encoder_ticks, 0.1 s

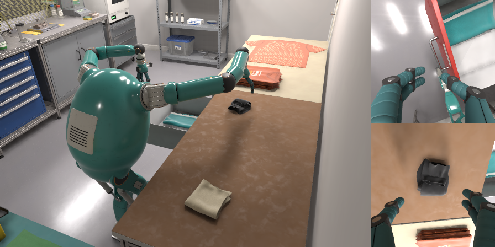R joints 98 74 -60 67 90 -89 -80, 631 -410 953, 17 3 -99, -11 99 1, 115, tips 0 -67 145, 12 65 147, -12 65 146. L joints 92 72 -57 112 -84 91 -42, 468 201 904, -2 -8 -100, -24 -97 9, 30, tips 0 24 146, 12 -23 147, -12 -23 147. Torso joints 406. Base. Camera -887 -1055 1738, 70 48 -53, 56 -83 -3
3167,2896,1363,2813,3075,1033,1135,115,0,-67,145,12,65,147,-12,65,146,3097,2866,1396,3321,1092,3087,1565,30,0,24,146,12,-23,147,-12,-23,147,406,0,0,2048

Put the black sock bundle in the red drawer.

3152,2892,1362,2811,3071,1048,1134,115,0,-66,145,12,66,146,-12,65,146,3098,2865,1395,3320,1091,3088,1564,31,0,25,145,12,-24,147,-12,-23,146,406,0,0,2048
